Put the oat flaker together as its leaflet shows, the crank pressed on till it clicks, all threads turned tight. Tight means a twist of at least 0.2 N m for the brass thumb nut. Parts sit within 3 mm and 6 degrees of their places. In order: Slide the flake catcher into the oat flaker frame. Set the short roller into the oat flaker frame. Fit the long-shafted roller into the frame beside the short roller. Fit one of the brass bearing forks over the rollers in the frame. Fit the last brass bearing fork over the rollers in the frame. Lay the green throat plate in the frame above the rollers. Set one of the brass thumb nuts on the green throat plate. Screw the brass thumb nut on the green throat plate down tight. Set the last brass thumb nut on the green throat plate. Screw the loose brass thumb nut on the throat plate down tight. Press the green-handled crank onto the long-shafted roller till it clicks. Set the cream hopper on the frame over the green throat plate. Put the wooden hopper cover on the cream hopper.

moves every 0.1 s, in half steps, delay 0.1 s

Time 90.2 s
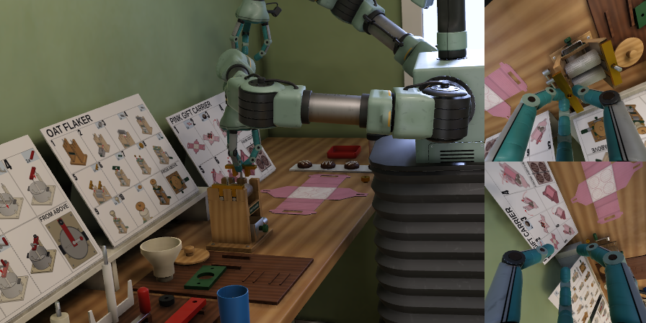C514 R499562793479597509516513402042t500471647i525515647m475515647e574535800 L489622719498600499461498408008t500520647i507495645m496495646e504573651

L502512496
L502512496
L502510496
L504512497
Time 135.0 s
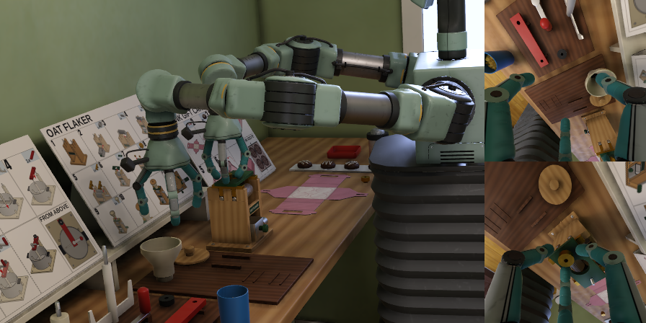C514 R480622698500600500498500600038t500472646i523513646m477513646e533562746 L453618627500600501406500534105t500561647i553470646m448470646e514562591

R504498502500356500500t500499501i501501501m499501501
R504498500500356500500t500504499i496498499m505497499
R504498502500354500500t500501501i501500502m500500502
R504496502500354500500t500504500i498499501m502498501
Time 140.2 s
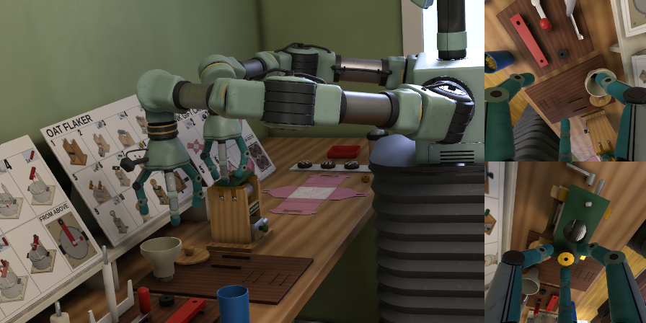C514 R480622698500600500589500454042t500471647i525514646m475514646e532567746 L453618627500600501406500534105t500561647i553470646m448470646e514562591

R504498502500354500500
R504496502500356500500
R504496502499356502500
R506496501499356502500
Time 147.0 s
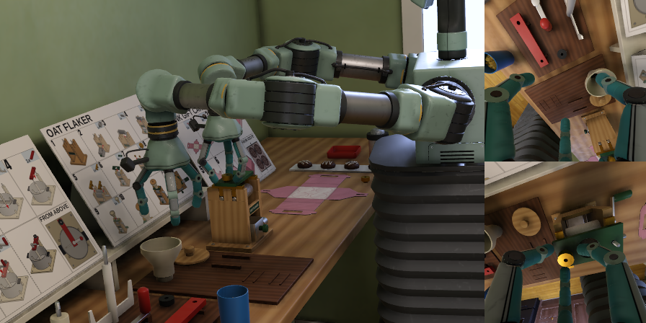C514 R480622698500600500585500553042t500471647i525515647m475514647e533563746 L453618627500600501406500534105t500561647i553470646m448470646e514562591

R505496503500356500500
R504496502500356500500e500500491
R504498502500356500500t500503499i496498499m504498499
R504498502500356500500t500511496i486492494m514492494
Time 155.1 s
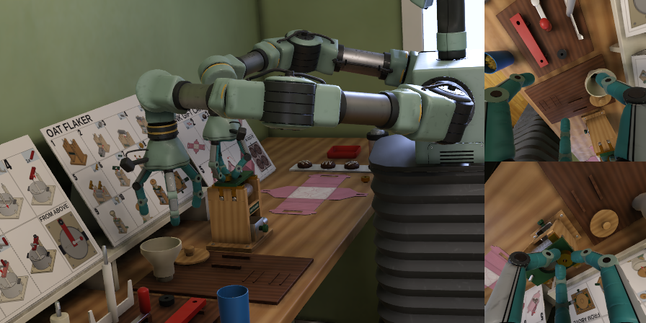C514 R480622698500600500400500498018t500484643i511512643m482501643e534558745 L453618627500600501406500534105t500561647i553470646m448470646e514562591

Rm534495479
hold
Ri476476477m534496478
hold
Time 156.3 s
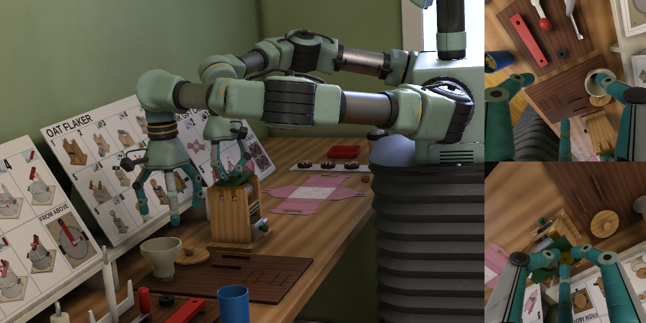C514 R480622699500600500400500498018t500484643i517507644m487507643e534558745 L453618627500600500406500534105t500561647i553470646m448470646e514562591

R506494496500518500500t500519489i469481475
R506494496500530500500
R506494496500536500500
R506494496500540500500i467483475m528489480
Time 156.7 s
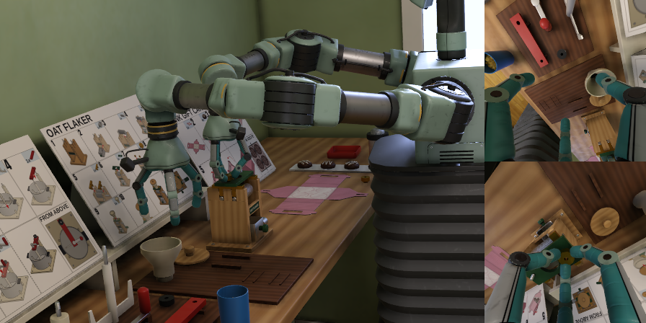C514 R480622699500600500400500505018t500484643i518506644m488508643e534558745 L453618627500600500406500534105t500561647i553470646m448470646e514562591

R504494495500540500500
R504494495500534500500i466486475m526487480
R504494495499522502500
Ri465486474
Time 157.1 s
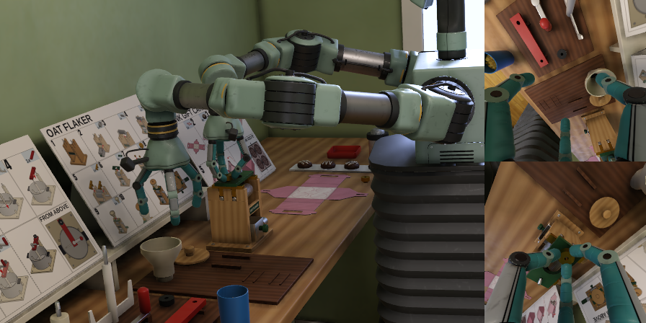C514 R480622699500600500404500527018t500484643i519505644m489509643e534558745 L453618627500600501406500534105t500561647i553470646m448470646e514562591

hold
Ri464487474m526487480
hold
R504494495500502500500
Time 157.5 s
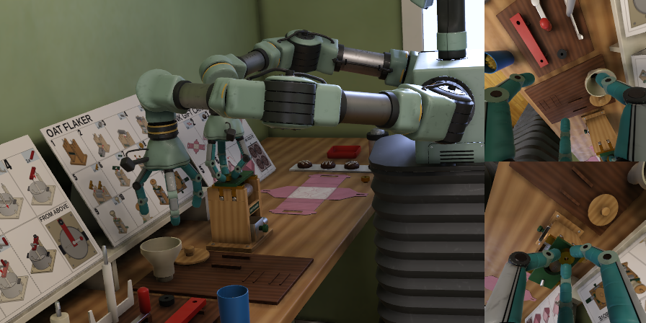C514 R480622699500600500405500531018t500484643i518507644m488508643e534558746 L453618627500600500406500534105t500561647i553470646m448470646e514562591

R504494495500512500500
R504494495500526500500
R504494497500536500500t501518489i465486473m527486480e494514490
R504494497500540500500
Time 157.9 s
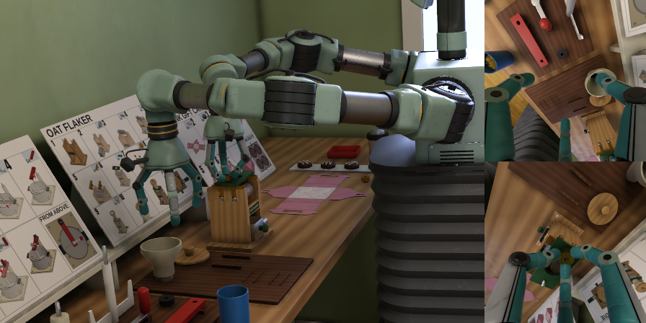C514 R480622699500600500407500536018t500484643i517507644m487508643e534558746 L453618627500600500406500534105t500561647i553470646m448470646e514562591

R504494497500540500500
R504494497500540500500t501518489i465487473
R504494497500530500500
hold
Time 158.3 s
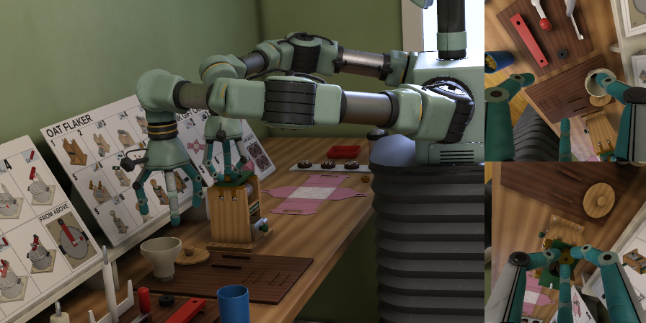C514 R480622699500600500417500556018t500484643i517508644m487507643e534560746 L453618627500600501406500534105t500561647i553470646m448470646e514562591

Rt501518490i464487473m527486479
hold
Rt501518490
Rt501518490m527486479
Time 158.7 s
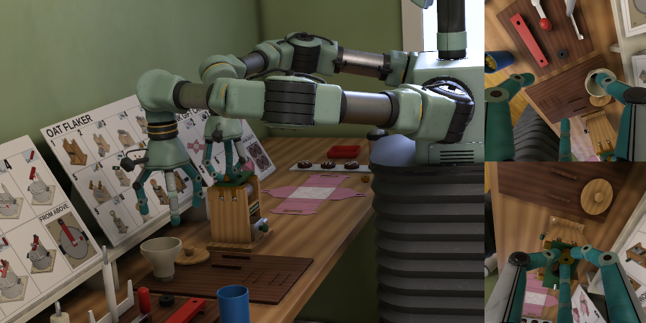C514 R480622699500600500421500562017t500484643i516508644m486507643e534560746 L453618627500600501406500534105t500561647i553470646m448470646e514562591

R503494499499508502500t501518490
R503494499499520502500t501517490i464487472
R503494499500532500500t501517490
R503494499500538500500t501517490
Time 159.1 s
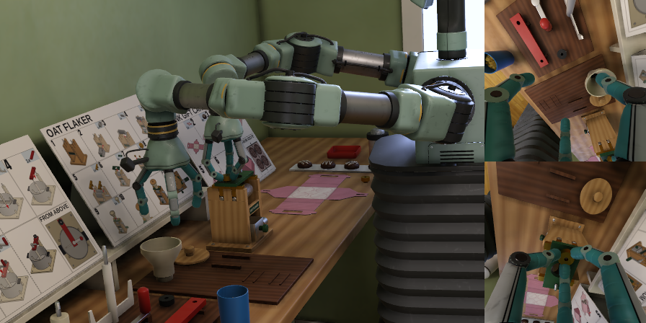C514 R480622699500600500425500566017t500484643i516509644m486507643e534560746 L453618627500600501406500534105t500561647i553470646m448470646e514562591

R503494499500542500500t502517490
R503494499499542502500t502517490m527486479
R503494499499536502500t502517490i464487472
Rt502517490
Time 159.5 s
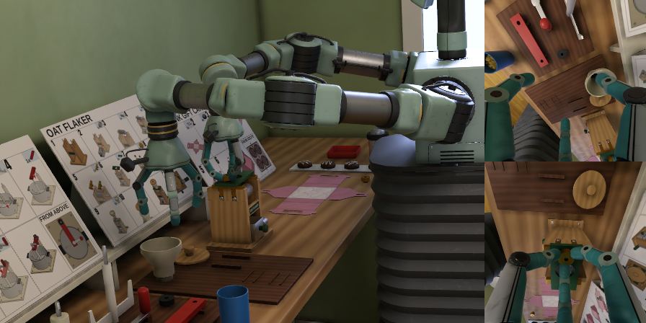C514 R480622699500600500441500581017t500484643i516509644m486507643e534560746 L453618627500600501406500534105t500561647i553470646m448470646e514562591

R503494499500512500500t502517490
Rt502517490i463487471m527485479
Rt502517490
Rt502517490
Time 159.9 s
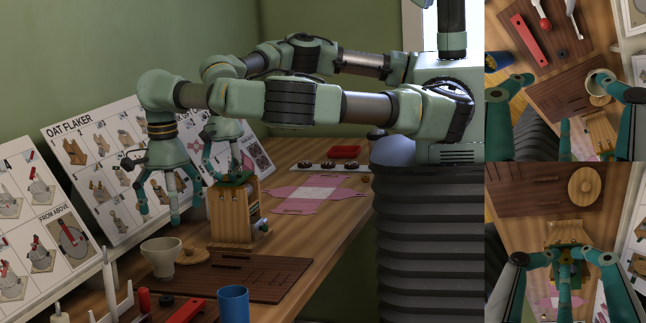C514 R480622699500600500447500585017t500484643i516509644m486507643e534560746 L453618627500600501406500534105t500561647i553470646m448470646e514562591

Rt502517491
R503494499500510500500t502517491i463488471
R503494499499518502500t502517491
R503494499499526502500t502517491
R502494501497526501500t502517491i462488471m526484479
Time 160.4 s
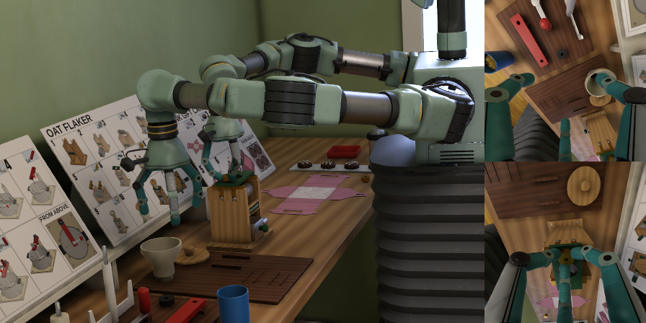C514 R480622699500600500451500587017t500484643i516509644m486507643e534560746 L453618627500600501406500534105t500561647i553470646m448470646e514562591

R502494501498520499500t502516491
Rt502517490
Rt502517490i462488470
Rt502517490
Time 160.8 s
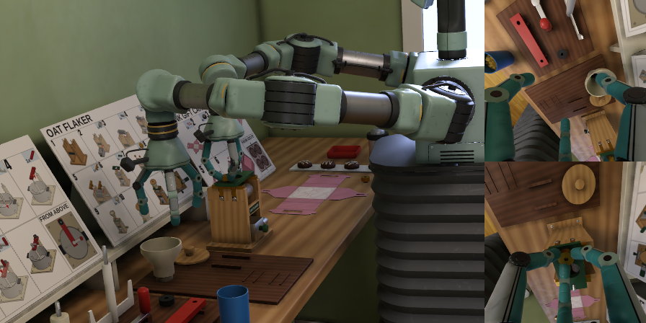C514 R480622699500600500459500591018t500484643i516509644m486507643e533560746 L453618627500600501406500534105t500561647i553470646m448470646e514562591

Rt502517490
Rt502517490
Rt501509496i479491488m515492491
Rt500501500i500499500m501500500
Rt500499500i501500500m499501500
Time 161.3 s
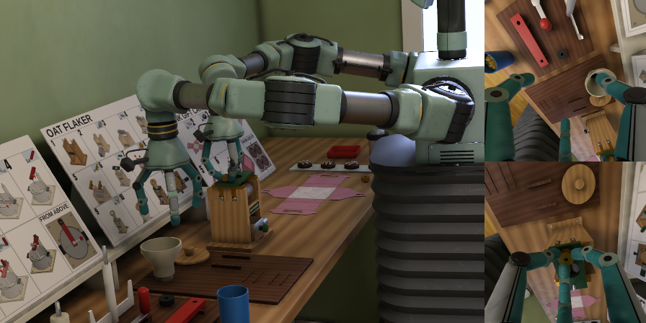C514 R480622699500600500460500591019t500483644i516510644m485508644e533560746 L453618627500600501406500534105t500561647i553470646m448470646e514562591

Rt500498500i502501500m498501500
R504498502t500497499i502502499m498501499
Rt500490501i507505501m492504501
Rt500488502i508505502m489507502
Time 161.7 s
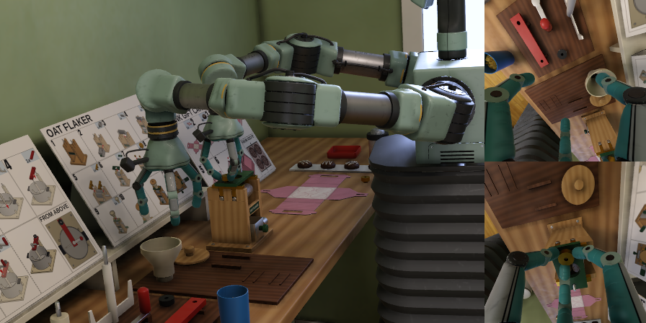C514 R480622698500600500460500592028t500478644i519512644m481510644e533560746 L453618627500600501406500534105t500561647i553470646m448470646e514562591

Ri508504502
hold
Rt500498501i503501501
Rt500498501
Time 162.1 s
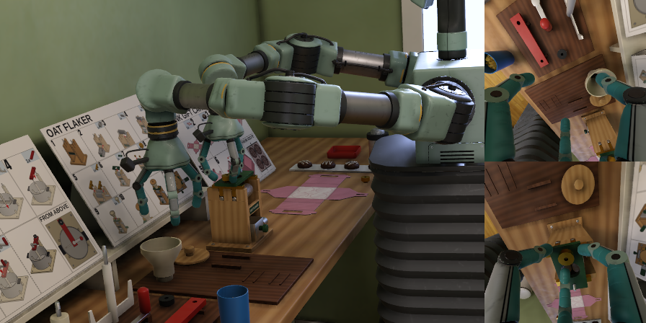C514 R480622699500600500460500592048t500468646i527516646m472516646e533560746 L453618627500600501406500534105t500561647i553470646m448470646e514562591

R504500502
Ri501500500
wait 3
Lt500504501i503498501m497498501
Lt500510502i509495502m491495502
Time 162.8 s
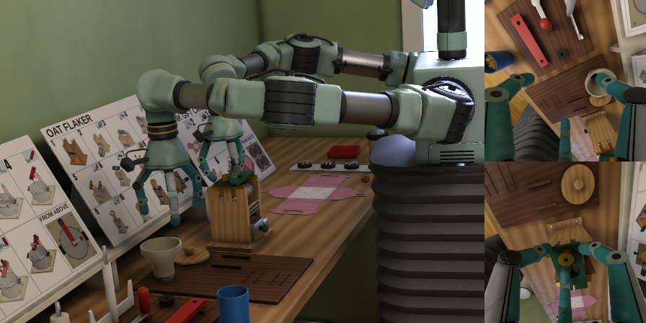C514 R480622699500600500460500592049t500467647i528516647m472516646e533560746 L453618627500600501406500534107t500562647i553469646m447469646e514562591

Lt500513501i514492501m486492501
Lt500516499i514492499m485491499
Lt500512499i510494499
Lt500507499i505497499
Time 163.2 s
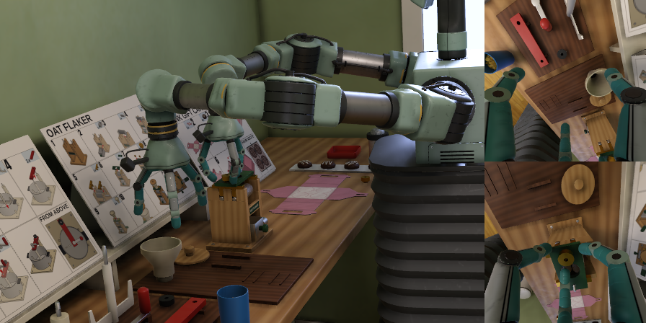C514 R480622699500600500460500592049t500467647i528516647m472516646e533560746 L453618627500600501406500534142t500580647i569460647m430460647e514562591

hold
hold
R504490502 L502498505500494500500t500495500i496502500m504502500
R505480503 L499500511500486500500t500488500i490506500m511506500
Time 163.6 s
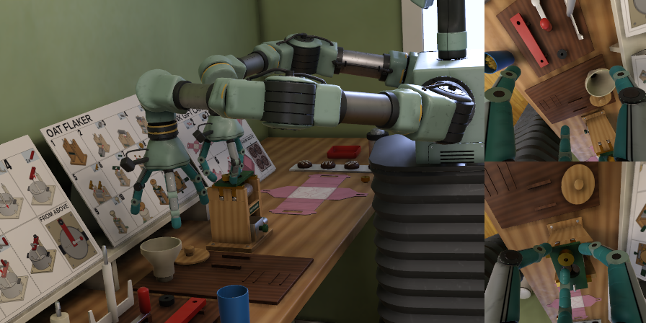C514 R480622699500600500460500592049t500467647i528516647m472516646e533560746 L453618627500600501406500534142t500582647i571459647m429459646e514562591

R510460507 L494506526500472500500t500488500i490506500m511506500
R517442515500498500500t500504500i497498500m503499500 L487514540500458500500t500491500i491505500m510506500
R530426535500494500500t500504499i495497499m505498499 L479524561500444500500t500494500i491505500m509505500
R547422554500492500500t500514495i482490493m517490494 L471532577500436500500t500495500i497502500m504503500
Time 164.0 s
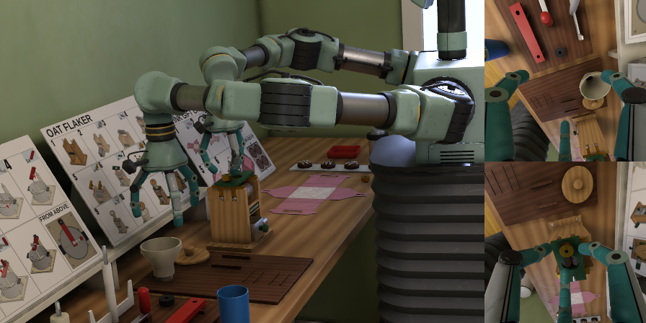C514 R481616700500600500460500592046t500469647i527516646m473516646e534557747 L451620631500600501402500518120t500568647i559466647m442466647e513563594

R567432577500492500500t500503499i496498499m503498499 L466540588500432500500t500495500i497502500m504502500
R582448591500492500500t500510497i488493495m511493496 L467546591500432500500t500501500m502501500
R593466601500492500500t500494503i508505504m492504504 L472550580500438500500t500499500i490506500m510506500
R596482605500492500500m493504503 L477548565499446502500t500498500i497501500m501501500
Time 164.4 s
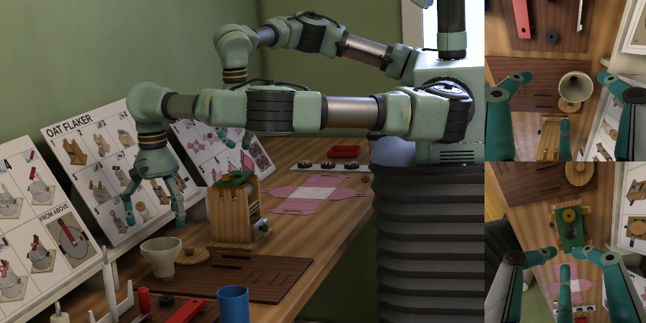C514 R493605714499600500455500589023t500479644i516509643m483509643e543547766 L444628647501600501403501475108t500565647i553469647m448470647e505569610

R598494605501492498500 L486538542499460502500i497502500m503502500
R598502605501492498500t500497501 L492526525499474502500i503498500m496498500
R598508605501492498500 L499512511
R598514605501494498500
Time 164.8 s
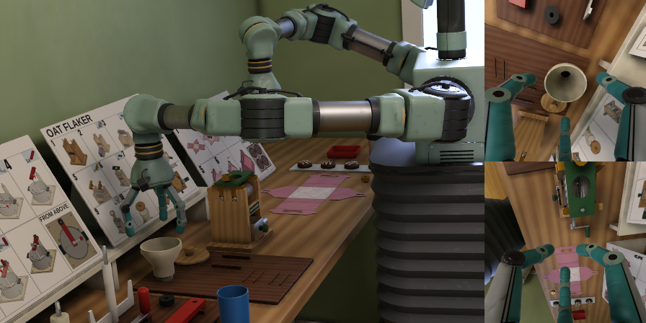C514 R507604729499600500451500587041t500472647i524514647m475514646e551545782 L442634652500600500409500458104t500562647i552470647m449471647e504573616

R597518607501494498500
R595522606501494498500e588530603
R593526606501494498500
R594528604501494498500
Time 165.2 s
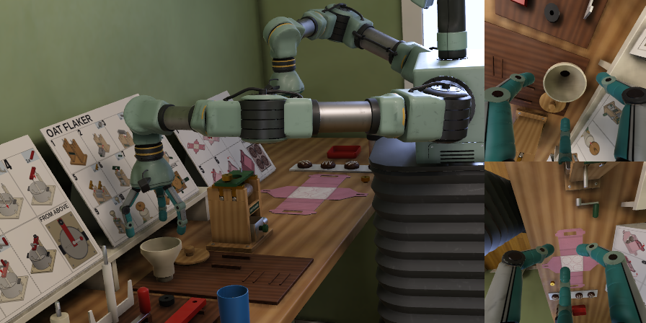C514 R522608747499600500448500586041t500471647i525515647m475514646e565548800 L442634653500600500410500457106t500562647i553469647m448470647e503573617

R594532604501494498500
R593532601500494500500
R593538601500494500500
R591540600500494500500
